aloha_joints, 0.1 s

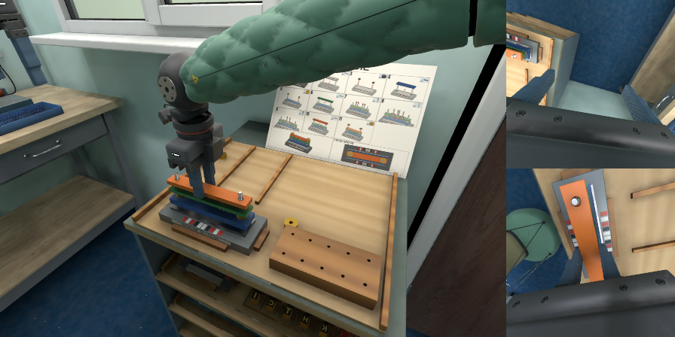R joints 123 19 -114 109 -63 70 -6, 647 80 112, 0 1 -100, 100 -9 0, 28. L joints -8 128 26 114 130 -87 35, 589 404 324, 0 0 -100, 0 100 0, 110. Torso joints 473. Base. Camera 309 -170 431, 76 32 -56, 37 -93 -3
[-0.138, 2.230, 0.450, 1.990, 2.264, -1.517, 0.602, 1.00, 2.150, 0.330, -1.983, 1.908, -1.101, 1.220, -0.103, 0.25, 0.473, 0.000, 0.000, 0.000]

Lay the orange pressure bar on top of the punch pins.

[-0.139, 2.230, 0.450, 1.990, 2.264, -1.517, 0.602, 1.00, 2.149, 0.329, -1.983, 1.907, -1.100, 1.221, -0.104, 0.36, 0.474, 0.000, 0.000, 0.000]
